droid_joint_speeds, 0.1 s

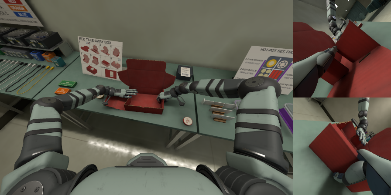R joints 107 32 36 89 0 -28 -99, 514 -106 835, 2 12 -99, 13 98 12, 12, tips 12 25 104, 18 49 105, 4 51 105, -11 50 102. L joints 85 39 53 67 -14 -51 -104, 552 137 830, 6 -48 -88, -9 87 -48, 24, tips 41 -88 63, 22 -120 81, 4 -129 85, -15 -123 81. Torso joints 708. Base. Head 0 54. Camera 125 2 1431, 59 0 -81, 0 -100 0

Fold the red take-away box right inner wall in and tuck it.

[0.00, 0.00, 0.00, -0.01, 0.00, -0.01, 0.00, 0.88, 0.000, 0.000, 0.000, 0.000, 0.000, 0.000, 0.000, 0.000, 0.000, 0.000, 0.000, 0.000, 0.00, 0.00, 0.00, -0.01, 0.00, 0.00, 0.00, 0.69, 0.000, 0.000, 0.000, 0.000, 0.000, 0.000, 0.000, 0.000, 0.000, 0.000, 0.000, 0.000, 0.000, 0.000, 0.000, 0.00, 0.00, 0.00]
